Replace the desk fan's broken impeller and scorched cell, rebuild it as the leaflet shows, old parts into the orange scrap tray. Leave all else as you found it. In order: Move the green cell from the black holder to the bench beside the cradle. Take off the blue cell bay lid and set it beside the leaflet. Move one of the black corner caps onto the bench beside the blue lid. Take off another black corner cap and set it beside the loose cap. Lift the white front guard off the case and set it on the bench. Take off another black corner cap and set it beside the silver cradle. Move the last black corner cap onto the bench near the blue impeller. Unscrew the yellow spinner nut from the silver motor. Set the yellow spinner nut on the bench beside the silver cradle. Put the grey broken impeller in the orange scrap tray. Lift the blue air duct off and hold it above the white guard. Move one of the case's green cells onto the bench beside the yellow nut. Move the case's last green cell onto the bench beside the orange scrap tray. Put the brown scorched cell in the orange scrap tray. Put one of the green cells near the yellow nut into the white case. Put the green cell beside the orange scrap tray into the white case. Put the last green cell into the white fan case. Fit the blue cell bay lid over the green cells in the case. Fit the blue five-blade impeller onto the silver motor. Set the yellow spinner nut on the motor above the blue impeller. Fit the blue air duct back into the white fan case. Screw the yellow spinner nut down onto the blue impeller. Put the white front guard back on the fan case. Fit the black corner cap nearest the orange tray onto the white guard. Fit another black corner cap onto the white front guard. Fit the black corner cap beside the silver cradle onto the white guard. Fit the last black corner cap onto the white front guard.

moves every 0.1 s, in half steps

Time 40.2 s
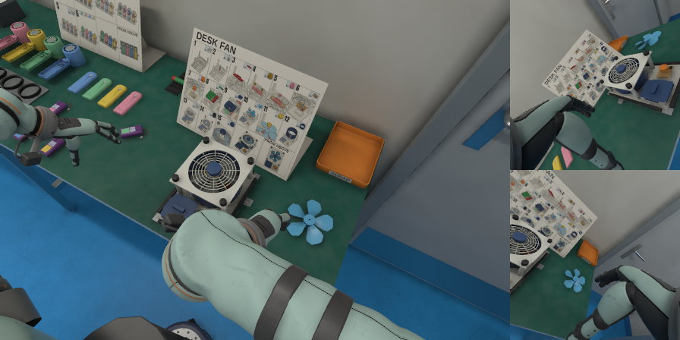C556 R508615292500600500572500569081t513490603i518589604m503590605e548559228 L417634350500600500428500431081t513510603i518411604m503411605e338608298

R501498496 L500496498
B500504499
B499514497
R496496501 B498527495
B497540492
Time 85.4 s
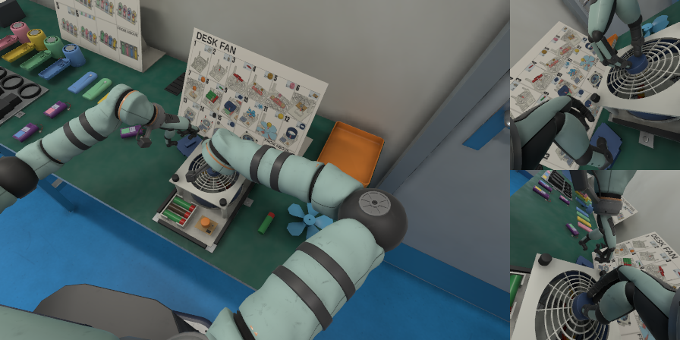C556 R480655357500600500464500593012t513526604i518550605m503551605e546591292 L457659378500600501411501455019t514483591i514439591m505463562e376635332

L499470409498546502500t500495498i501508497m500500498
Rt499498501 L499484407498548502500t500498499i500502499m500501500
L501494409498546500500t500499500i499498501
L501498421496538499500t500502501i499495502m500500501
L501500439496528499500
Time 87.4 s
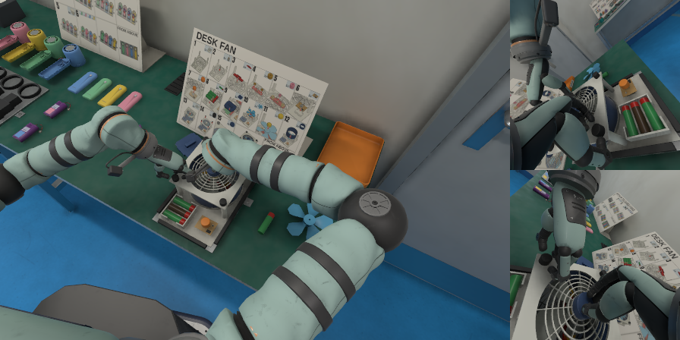C556 R480655357500600500464500593011t513528605i518550605m503551605e546591292 L457661349500600500400500501018t514482591i514439591m505463562e369640329

hold
hold
Lt500497500i500503500
Lt501495500i501505500
Rt499497500
Li501505500
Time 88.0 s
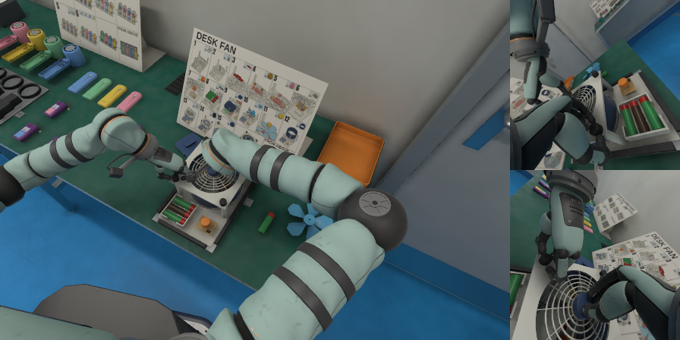C556 R480655357500600500464500593011t512528605i518550605m503551605e546591292 L457662349500600500400500501014t514479591i514443591m505463562e369640329

Lt500498500i500505500
Li500505500
Lt500498500i500505500
Lt500497500i500505500
Lt500498500i500499500
Rt500498501 Lt500495497i501505497m500500499
Lt501489494i502511493m500500497
Lt502485491i503516490
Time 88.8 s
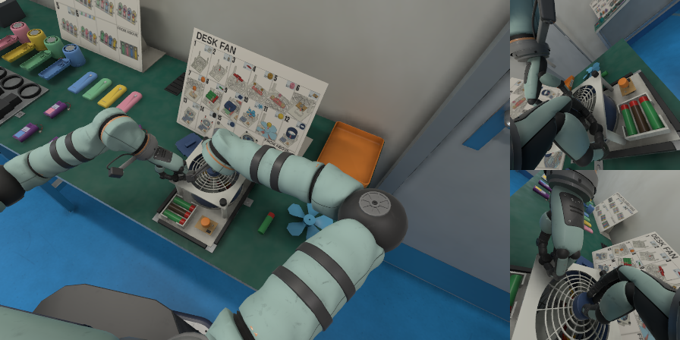C556 R480655357500600500464500593011t512527604i518550605m503551605e546591292 L457662349500600500400500501006t514475590i515449591m505463562e369640329

Lt502486493m500500497
Lt502484492i503516490m500500497
Rt499499501
Lm500500497
hold
Ri500501501
L498492498i502516490m500500498
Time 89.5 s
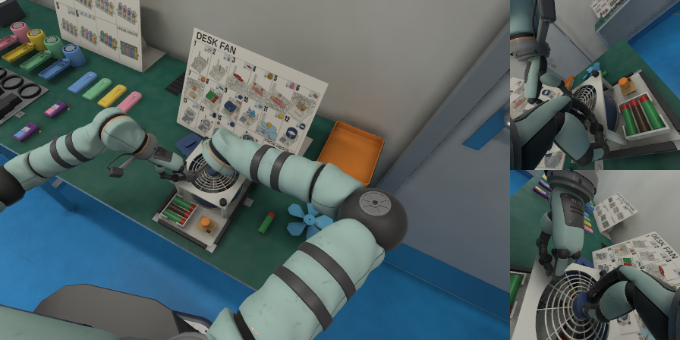C556 R480655357500600500464500593011t513528605i518551605m503551605e546591292 L457662350500600500400500501006t515474590i516449591m505463555e369640329

L498486498
L500480498
L500482498m500499498
L500486500
L500486500
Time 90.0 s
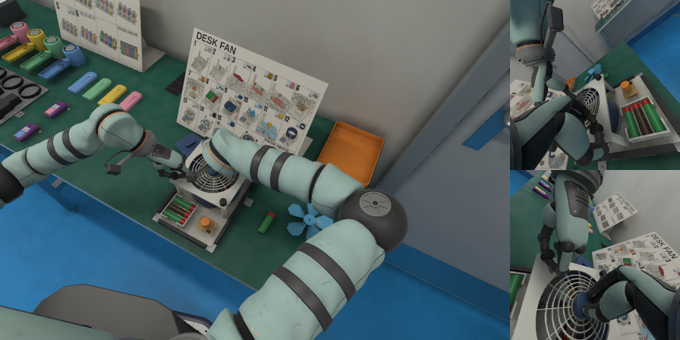C556 R480655357500600500464500593011t513528605i518551606m503551605e546591292 L457658349500600500400500501006t515474590i516449592m505463553e369638330

hold
Rt500498500
Ri500500499
hold
L500496502t502486493i503515491
L497486510500498500500t501488494i502513492
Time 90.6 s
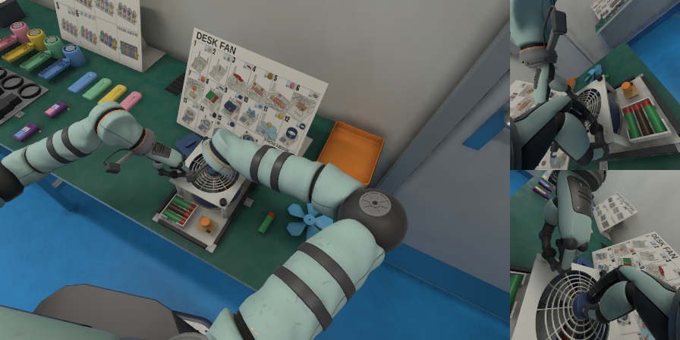C556 R480655357500600500464500593011t513527604i518551605m503551605e546591292 L457657350500600500400500501006t515474590i515449592m505462552e369638330

Ri500500501 L491480523500496500500t501490495i503512493
L481488546500492500500t500491496i502511494
L474504565500486500500t500492496i498510494
Rm500499500 L471522579500484500500t501493497i496509495
Rt500499501i500501500 L468534584500484500500i499508495
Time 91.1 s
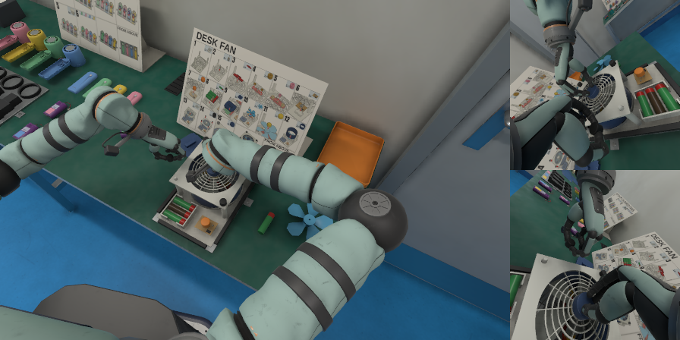C556 R480655357500600500464500593012t513527604i518550605m503551605e547591292 L452657364500600499400500492006t514475590i516450592m505462552e368635332

L466540584502484500500i501508496
L468542584502484500500
Rm500501500 L467542586502484500500t501493497i501507496
L467540586502482500500t501494497
L468540584502482500500
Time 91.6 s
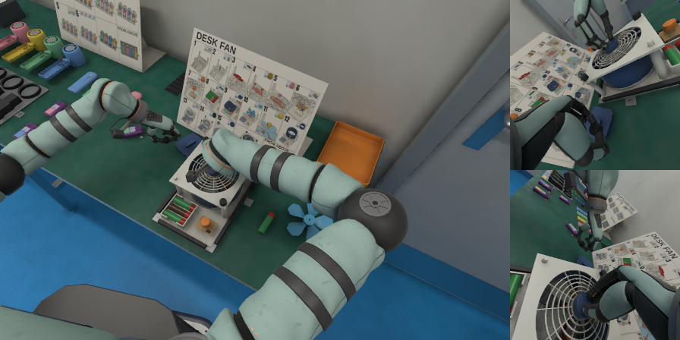C556 R481655357500600500464500593011t513528605i518551605m503551605e547591292 L444668385500600499402500478006t515475590i515450592m505462552e371634332

L470540581502484500500
L476534565504488501500t500494498
L484530544504490501500
L491532521
L497534506
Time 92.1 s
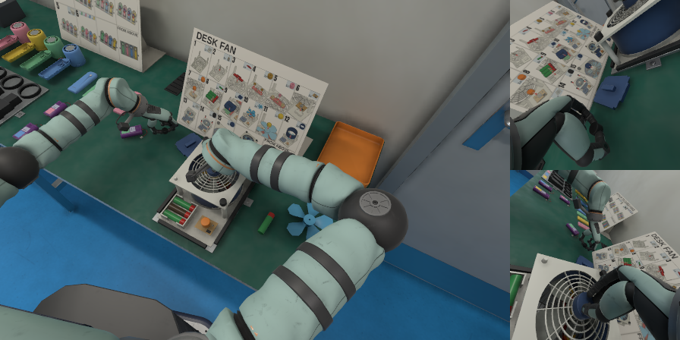C556 R481655357500600500464500593011t513528605i518551605m503552605e546591292 L438679403500600500406500467006t516475590i515450591m505462552e380630334

L500528500
L500516500t500496498i501505497
L500506498t500498499i500502499
Lt500501500i500499500
Rt500498500 Lt500502500i500499500
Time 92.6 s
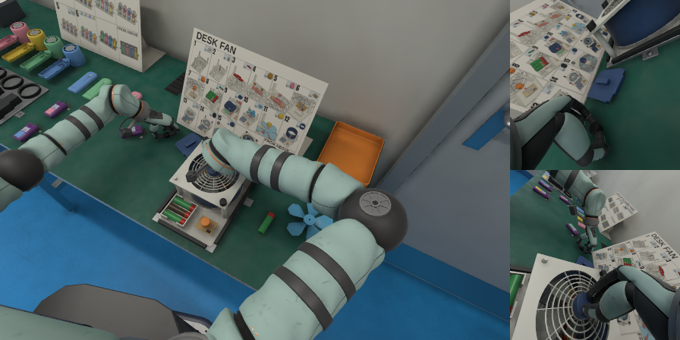C556 R481655357500600500464500593011t513528605i518551605m503552605e546591292 L438683403500600500406500467007t516475590i515449592m505462552e382631333

Lt500503500i500498500
Lt500503500i500498500
Lt499506501i499493500m500500502
Rt500498501 Lt499505500i499492500m500501505
L498498498t499503500
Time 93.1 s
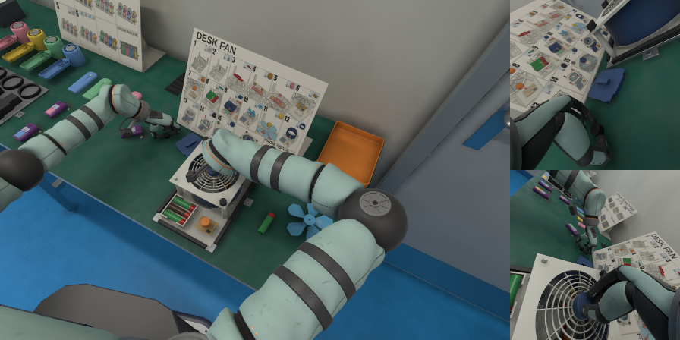C556 R480655357500600500464500593012t513527604i518551605m503551605e547591292 L438683403500600501406500467016t515481591i514443592m505462554e381631333

Lt499501500m500500505
Lm500500505
hold
Lm500501503
hold
Lm500500501
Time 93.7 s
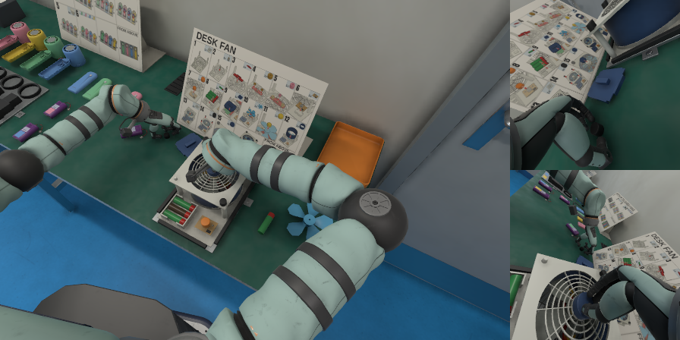C556 R481655357500600500464500593011t513528604i518551605m503551605e547591292 L437683403500600501406500467018t514482591i514440592m505464562e381631333

hold
hold
L500472498
Ri501500501 L502448498
L511446492500504500500
L527452482498508500500
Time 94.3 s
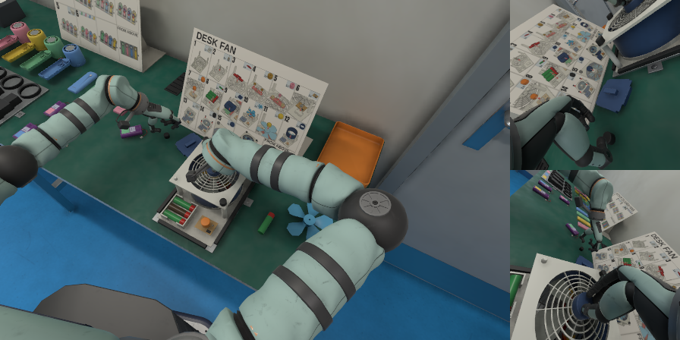C556 R481655357500600500464500593012t513527605i518550606m503551605e547591292 L440674402500600501405500469018t514482591i514440592m505463562e379629334

Ri500501500 L547450470498512500500
L562444462500518500500
L571442458500520500500
Rt500499500 L573442456498520500500
Ri500501500 L571444458498520500500
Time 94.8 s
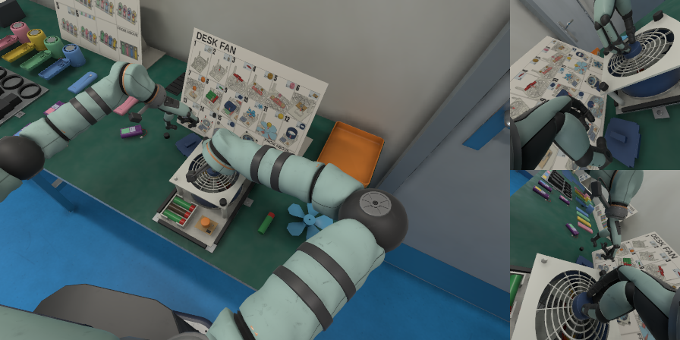C556 R481655357500600500464500593011t513527604i518551605m503551605e547591292 L457659391500600500401500485018t514482591i514440592m505463562e385623336

L571448458500520500500
L566462459500518500500e555478494
L560480464500518500500
L544504474500514500500
L527516484500508498500
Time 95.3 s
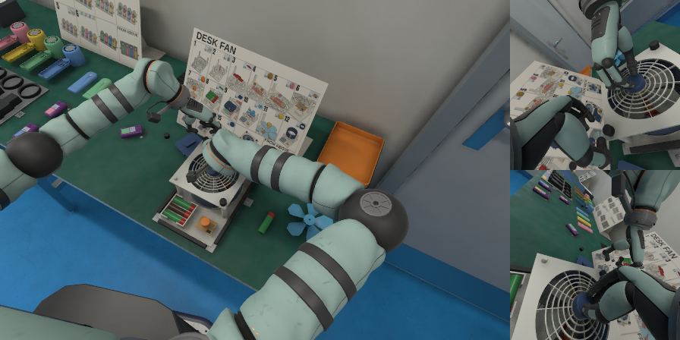C556 R481655357500600500464500593011t513527604i518551605m503551605e547591292 L473654382499600500400499501018t514482591i514440592m505463562e398618334

Rt499499501 L509514491
L501504496
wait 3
Rt499498501
Ri499501500
hold
Ri500499500
Rt499497500
L500500500
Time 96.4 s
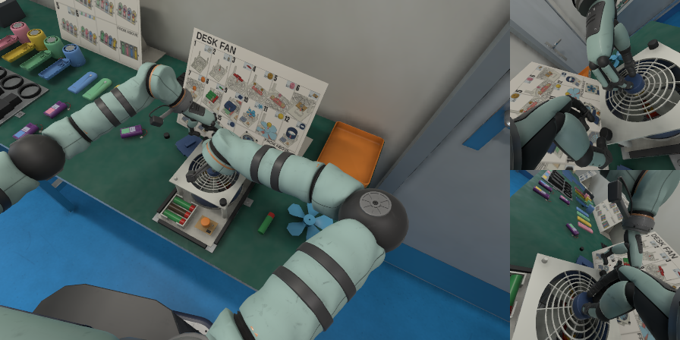C556 R481655357500600500464500593011t513528605i518551605m503551605e546591292 L474656381500600500400500501018t514482591i514440592m505463562e399619334

L498510500
L496520497
Ri500501500 L498524498
L498522498
L498514498
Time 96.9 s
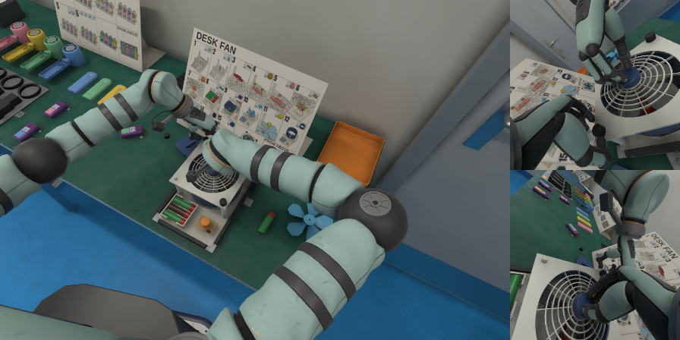C556 R481655357500600500464500593011t513527604i518551605m503551605e546591292 L474661381500600500400500501018t514482591i514440592m505463562e399621333

hold
hold
Lt500497500i500503500
Lt500495500i500505500
hold
Li501505500
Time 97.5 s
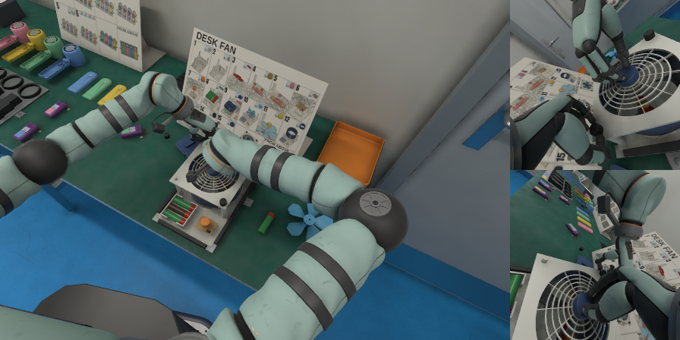C556 R481655357500600500464500593011t513528604i518551605m503551605e546591292 L474662381500600500400500501013t514478591i514443592m505463562e399621333

Lt501498500i501505500
Li501505500
Lt500498500i500505500
Lt500497500i500505500
Lt500500499i500501499
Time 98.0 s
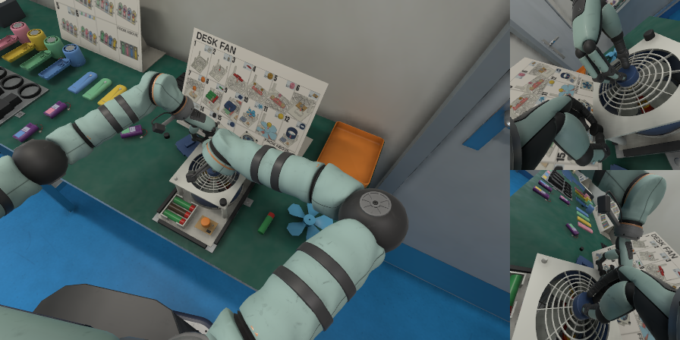C556 R481655357500600500464500593011t513528604i518551605m503551605e546591292 L474662381500600500400500501008t515476591i515449592m505463562e399621333

Lt500494497i501506496m500500499
Ri500501501 Lt501488494i502511493m500500497
Lt502484492i503515490
Li503515491m500500497
Lt502484492i504516490m500500497
hold
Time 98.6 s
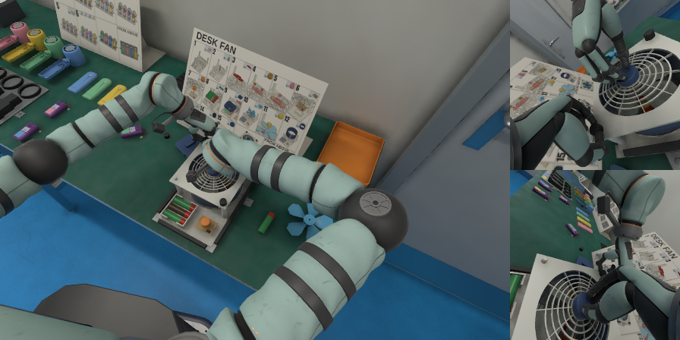C556 R481655357500600500464499593011t513527604i518550605m503551605e547591292 L474662381500600500400500501006t515475590i515450592m505463558e399622333

Li503516490m500500497
Ri501502500
hold
Rt500499501i501503500 L498492500m500500498
L498486500
L498480500
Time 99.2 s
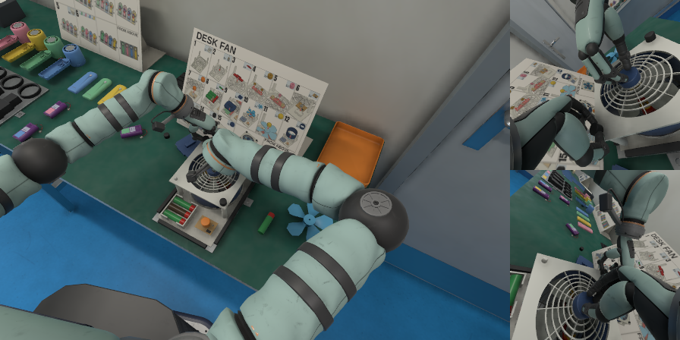C556 R481655357500600500464500593011t513528605i519552605m503551605e547591292 L474660382500600501400500501006t515475591i515450592m505463554e399621333

Rt499498501i499501500 L498484498m500499498
L498486498
Ri499499500 L498486500
L498490500
Rt499497501i500498500
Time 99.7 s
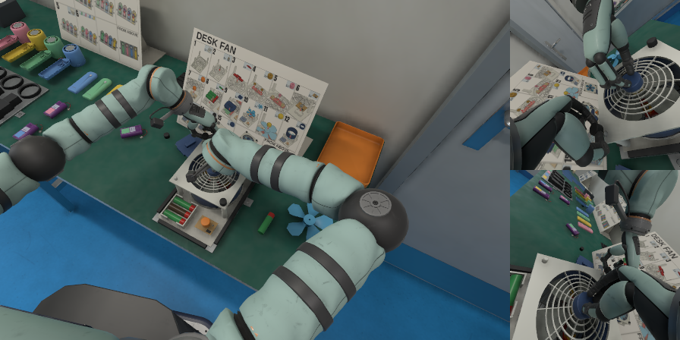C556 R481655357500600500464500593011t513528605i517552605m503551605e546591292 L474657381500600500400500501006t515475591i515450592m505462552e399619334

L498498500
hold
L498496500t501486492i503515490
Rt500496500 L489486506498494500500t501488494i503513492
L478480515498488500500t500490495i502512493
L458496528500480500500t500491496i502511494
L439518544500472500500i502510494
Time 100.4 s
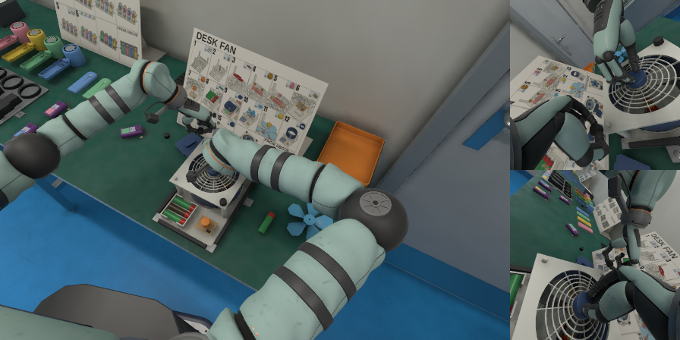C556 R481655357500600500464500593011t513528604i518551605m503551605e546591292 L469655385500600500400500492006t515475590i515450592m505462552e394620335

L428534552500466500500t500492497i502509495
Ri500501500 L425542556500462500500t500493497
L423546558502462500500
L421546557502462500500i501508495
L423546556500462500500
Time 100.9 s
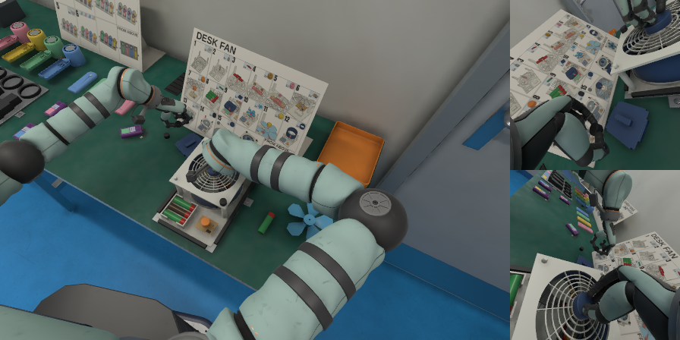C556 R481655357500600500464500593011t513527604i518551605m503551605e547591292 L449667401501600500409500459006t515475590i515450592m505462552e383626335

Rm500499500 L426546554500464502500t500494497
L437538545502468502500
Ri501502501 L453534534502474500500
L473536518502486500500
L489538506
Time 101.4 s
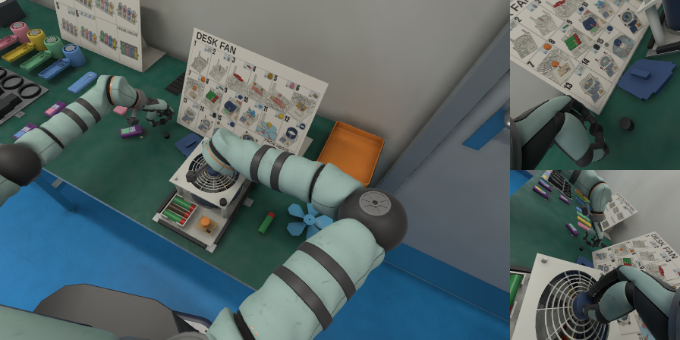C556 R481655357500600500464500593011t513527604i518551605m503551605e547591292 L434679412500600500423500437006t515475590i515450592m505462552e382628335

Rt500498501i500502501 L498528500
Rm500501500 L500516498t500495498i501506497
L500506498t500498499i500502499
Lt500501500i500499500
Lt500502500i500499500
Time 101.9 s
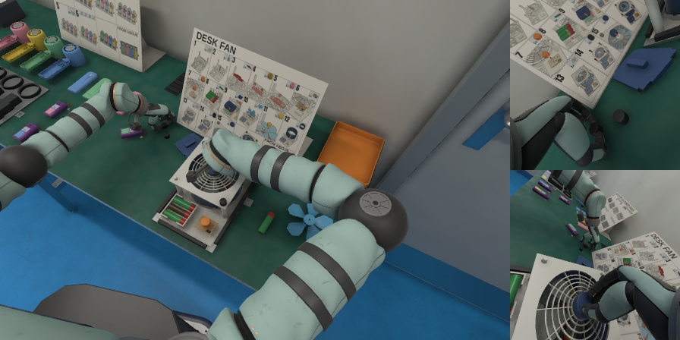C556 R481655357500600500464500593011t513528604i518550605m503551605e547591292 L434683413500600500423500437007t515475590i515449592m505462552e385628334

Ri500503501 Lt500503500i500498500
Lt500503500i500498500
Lt499506500i499493499m500500502
Li499492499m500501505
hold
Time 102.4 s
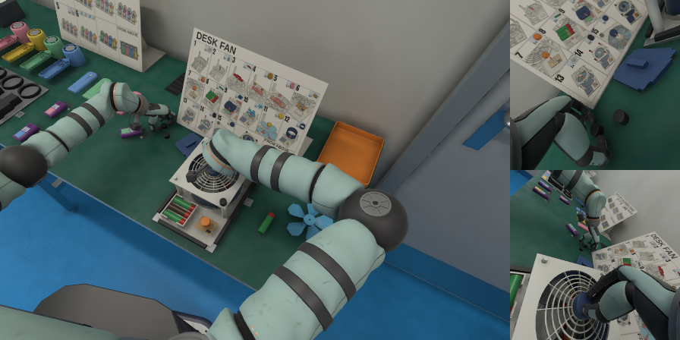C556 R481655357500600500464499593011t513528604i518550606m503552605e547591292 L434683413500600500423500437016t514481590i514443591m505463554e385628334

Lt500501500m500500505
Lm500500505
Ri500504500 Lm500500505
hold
Rt500498501
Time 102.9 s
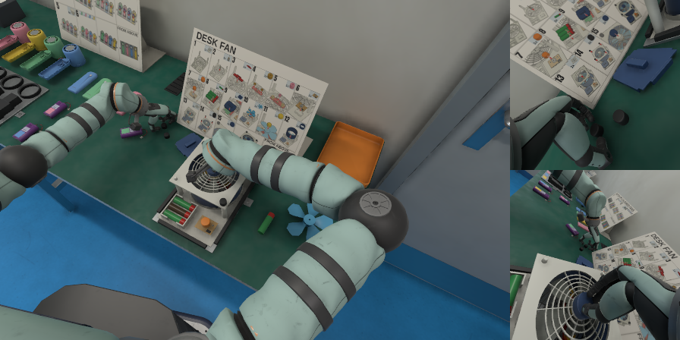C556 R481655357500600500464500593012t513528604i518552605m503552605e547591292 L434683413500600500423500437019t514482590i514439591m505463562e385628334

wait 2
Ri500501500
Ri500500501 L499498496
hold
Ri500499500
Ri500499500
hold
Ri500499500
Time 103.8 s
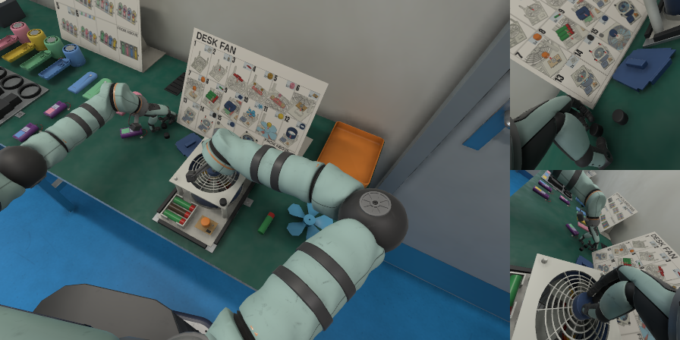C556 R480655357500600500464500593012t513527605i518553606m503552605e547591292 L434683413500600500423500437019t514482590i514439591m505463562e384629334

R501504496i500498500 L500486498
R501494496 L500464498
R500488498 L499450496
R500488498t500499500 L497448493
R499492496t500501499 L497460493
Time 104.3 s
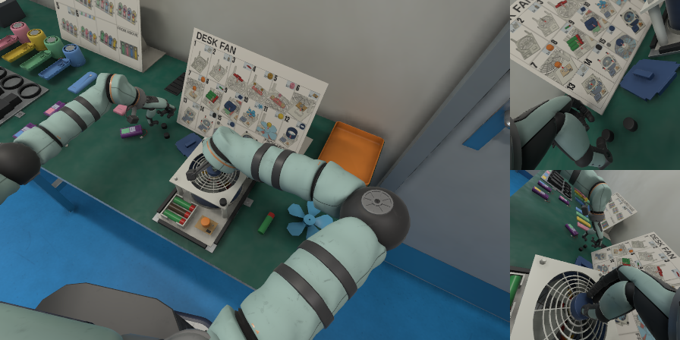C556 R481654357500600500464500593013t512526605i518551606m503552605e547590292 L434675413500600501423500437019t514482590i514439591m505463562e379628335

L499480494
hold
L498498498
hold
hold
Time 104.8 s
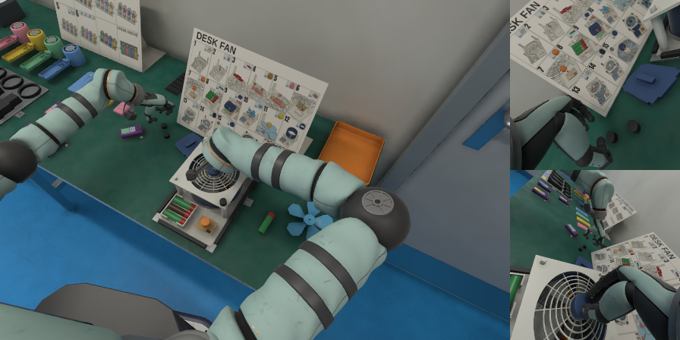C556 R481653357500600500464500593012t513527604i518551606m503552605e547590292 L434673413500600500423500437019t514482590i514439591m505463562e379627335

hold
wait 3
Rt500496501i500506501m500497498
Rt500485502i499518502m501488488
Rt500472501i497530500m501483472
Rt500468498i496531497m501490466
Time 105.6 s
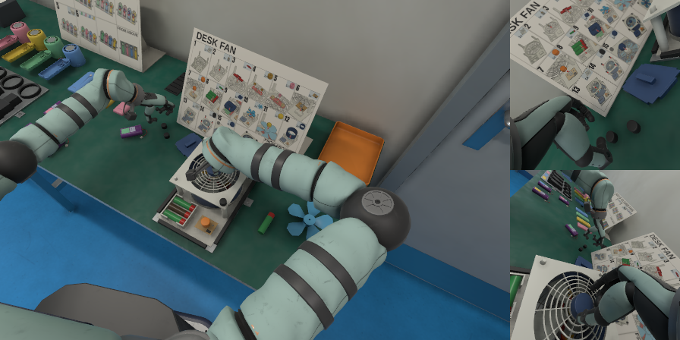C556 R481653357500600500464500593034t513509606i516573607m504536585e547590292 L434673413500600500423500437019t514482590i514439591m505463562e379627335

Rt500475497i496522496m501498472
Rm501501484
hold
hold
Rm500500499
Lt500501503i500497505m500500503
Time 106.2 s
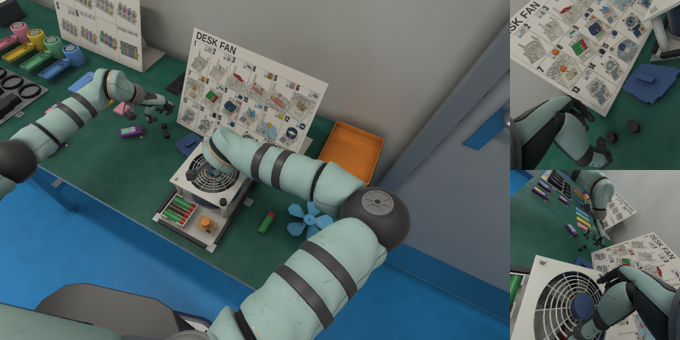C556 R481653357500600500464500593061t512489603i513589604m505536563e547590292 L434673413500600500423500437019t514482590i514439591m505463562e379627335

Lt500509511i500488512m499496519
Lt500519514i501478513m498476537
Lt500524510i503479508m498456538
Lt500519503i504484501m499455523
Lt499510499m500467507
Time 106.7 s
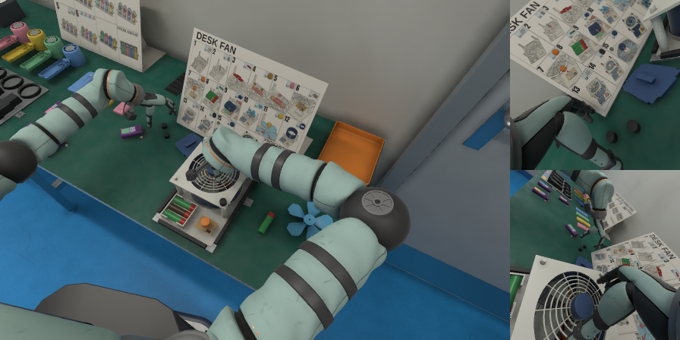C556 R481653357500600500464500593061t512489603i513589604m505537563e547590292 L434673413500600500423500437078t514507604i517413605m503421606e379627335

Lt499505498m500484500
Lt499503499
hold
Lt500501500
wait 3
R504492484t500505501i500495501 L506474489500502500500t500495501i500509501m500506500
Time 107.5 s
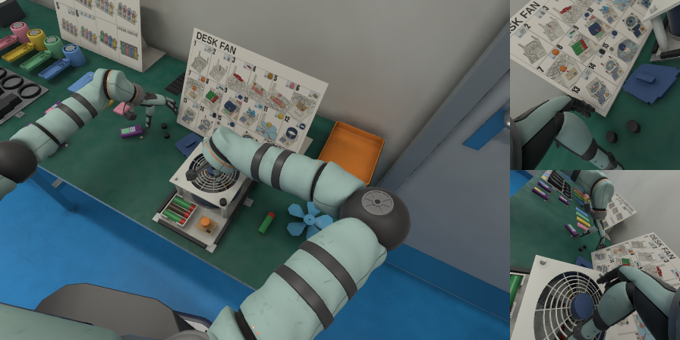C556 R481653357500600500464500593061t512489603i513589604m505537563e547590292 L434673413500600500423500437081t513511603i517411604m503411605e379627335

R509490469500498500500t500509500i500490499 L515456478500506500500t500489501i500515501m500511500e496500501
R518492444500496500500t500512495i500489496 L530456458500514500500t500487501i500515501m500512500
R525496423500496500500t500513489i500489491 L547464442500524500500t500487500i500505500m500512500
R528496417500494500500t500505494i500496494 L556464431500528500500t500495500i500504500m500505500
R525500423498494500500t500504493i500497494 L561464424498530500500t500495500m500505500
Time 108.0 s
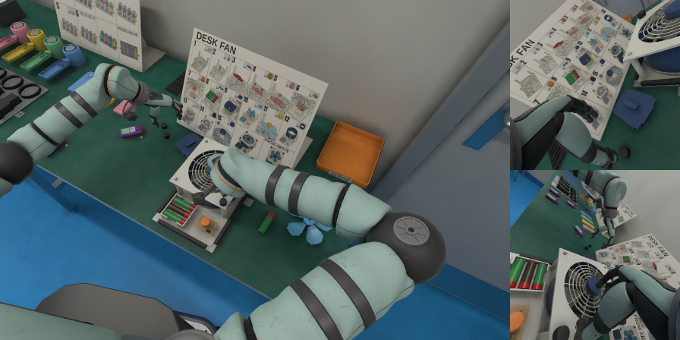C556 R486652341500600501461499592037t513505596i513573598m505537563e555588279 L444663401500600501413500450057t513495604i517426605m503426605e376628335

R516510444t500504499i500497500 L564464422498532500500t500495500i500505500m500501500
R509520465498498500500t501513497i501488499m500500498e506502485 L563464424498532500500t500498500i500501500m500502500
R504514484t500503500i500497500m500500499 L563464424498532500500t500496500i500503500m500502500
Rt501508499i501491497m500500498 L563464424498532500500t500501500i500499500m500501500
Rt501512498i502488496m500500497 L564462422498532498500
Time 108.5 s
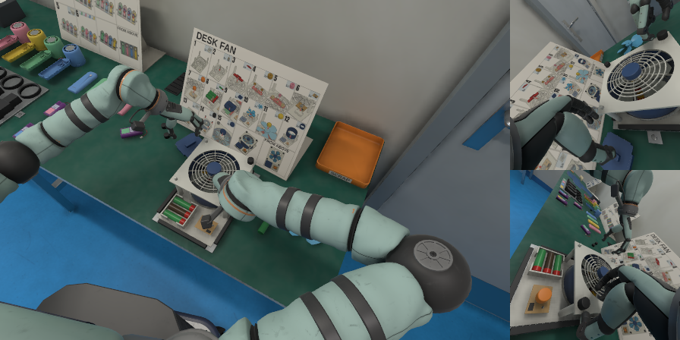C556 R489655333500600500459500591026t513513594i513566596m505537561e558587273 L461654380499600501403499477050t513492604i517430605m503428605e381627336

Rt499494498i499505498m500500501 L564466420498532498500
Rt500493498i499507497 L564474422498532500500
Rt499488499i498512500 L561484424498532500500
Rt500494500 L551492439500526500500
L537500455500520500500
